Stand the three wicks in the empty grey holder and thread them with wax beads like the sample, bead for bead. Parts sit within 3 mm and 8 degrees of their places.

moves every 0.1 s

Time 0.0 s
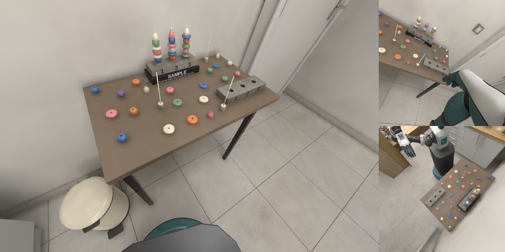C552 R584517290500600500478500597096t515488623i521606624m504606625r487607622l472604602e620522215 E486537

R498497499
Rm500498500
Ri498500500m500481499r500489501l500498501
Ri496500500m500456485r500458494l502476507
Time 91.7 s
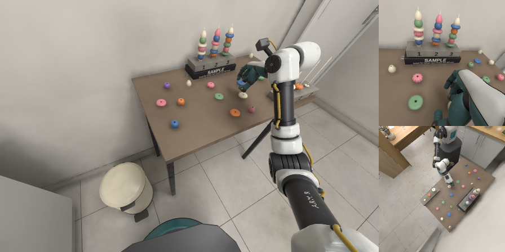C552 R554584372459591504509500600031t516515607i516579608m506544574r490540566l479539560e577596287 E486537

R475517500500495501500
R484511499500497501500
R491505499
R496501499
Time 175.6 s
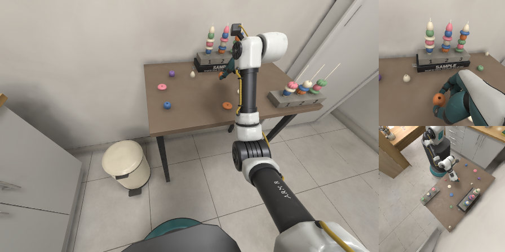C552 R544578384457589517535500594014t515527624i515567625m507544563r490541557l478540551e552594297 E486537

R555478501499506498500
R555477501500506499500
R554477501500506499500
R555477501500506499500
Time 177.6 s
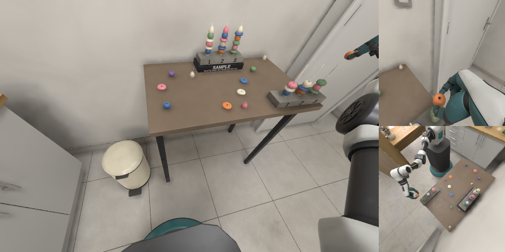C552 R649547374465586537573500569014t515527624i515567625m507545562r490542556l478541551e596545292 E486537

R517505493501504500500
R508503495501502500500
R502500497
hold
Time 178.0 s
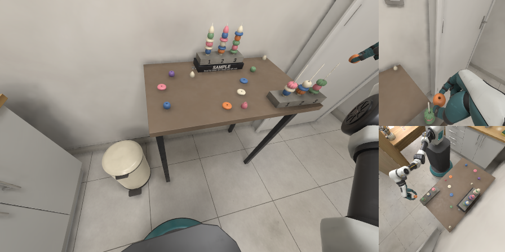C552 R654549372466586539575500566014t515527624i515567625m507545562r490542556l478541551e598544290 E486537

hold
hold
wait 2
R497498497
R496498497
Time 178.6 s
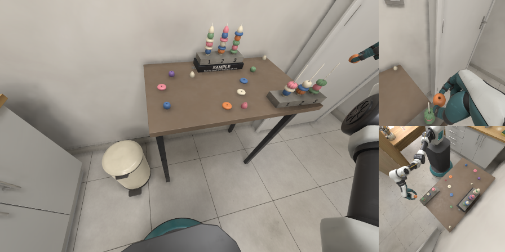C552 R654549372466586539575500566014t515527624i515567625m507545562r490542556l478541551e598544290 E486537

R496499497
R497499497
hold
hold
R492498502
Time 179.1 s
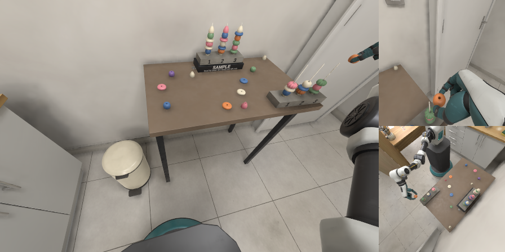C552 R653549372466586539575500566014t515527624i515567625m507545562r490542556l478541551e598546290 E486537

R486500507
R484503509
R487506507
R493507503
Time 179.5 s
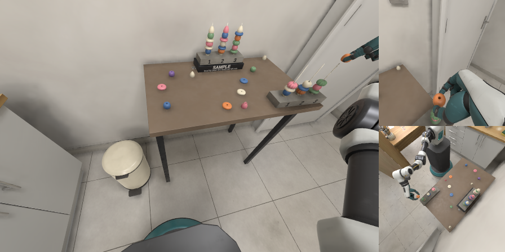C552 R649550376466586539575500566014t515527624i515567625m507545562r490542556l478541551e597549291 E486537

R496509500
R499513497
R499519497
R499528498
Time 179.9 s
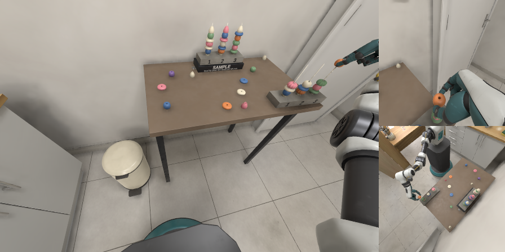C552 R648556376466586539575500566014t515527624i515567625m507545562r490542556l478541551e599555289 E486537

R499534498t502511497i501491498r499501499l500501500
R499532498
R499524498
R499513498
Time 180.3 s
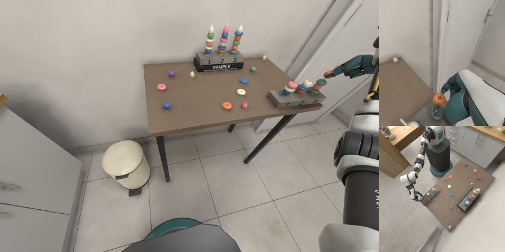C552 R648569377466586539575500566014t516527624i515568625m507545562r489543556l478542551e603564282 E486537

R498506498
hold
hold
R499498497
